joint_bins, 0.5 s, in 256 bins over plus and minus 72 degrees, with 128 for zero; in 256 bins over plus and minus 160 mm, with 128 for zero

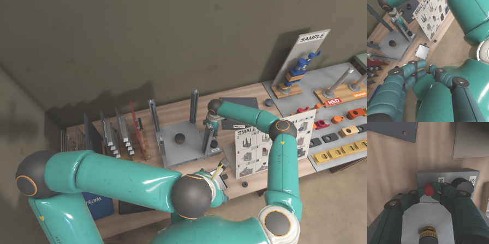R joints 87 56 -89 77 94 -68 -142, 548 -259 85, 1 0 -100, -100 -1 -1, 11, tips 0 -14 145, 12 14 146, -12 13 147. L joints 140 41 -54 119 -61 80 -29, 186 -90 508, 21 -37 -91, -87 -49 0, 4, tips 0 11 145, 12 -10 147, -12 -10 147. Torso joints 471. Base. Camera 66 34 1109, 49 -15 -86, -28 -96 1

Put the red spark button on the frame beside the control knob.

128 128 128 128 128 128 128 43 128 118 131 128 138 130 128 138 130 128 128 128 128 128 128 128 8 128 128 128 128 128 128 128 128 128 128 128 128 128
